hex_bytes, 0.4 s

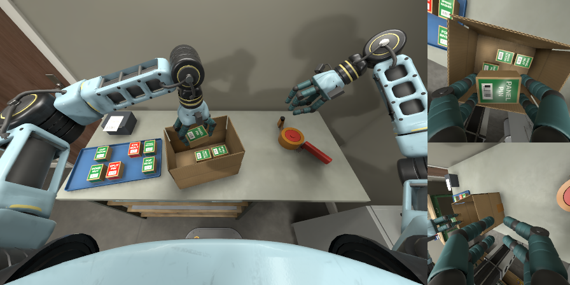R 272 332 383, -62 79 0, 79 62 -1, 14, tips 19 -15 131, 19 15 131, -19 15 131, -19 -15 131. L -59 377 297, -1 100 0, 88 1 47, 65, tips 19 40 131, 19 -41 131, -19 -41 131, -19 40 131. Base. Head 0 55. Camera 615, 0 82 57, 100 0 0

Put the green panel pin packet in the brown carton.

7FE80B7FA800800800DFD8008008008008008008008008008008008006BB9D97FF7F37F19888D8800800800800800800800800800800800800800800800800800
